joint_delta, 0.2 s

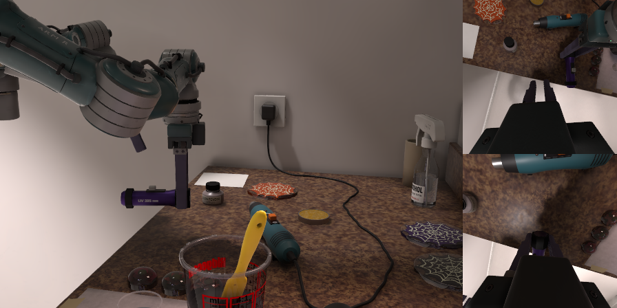R joints 52 30 -59 92 57 -100 81, 356 -143 78, 0 0 -100, -50 -87 0, 32. L joints 67 30 -78 116 61 -75 58, 336 1 147, 25 -36 -90, -45 -86 22, 16. Torso joints 697. Camera 0 -880 359, 51 82 -24, 85 -53 0

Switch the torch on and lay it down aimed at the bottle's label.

R560443469396516522303468 L466544487525449654382484 T501
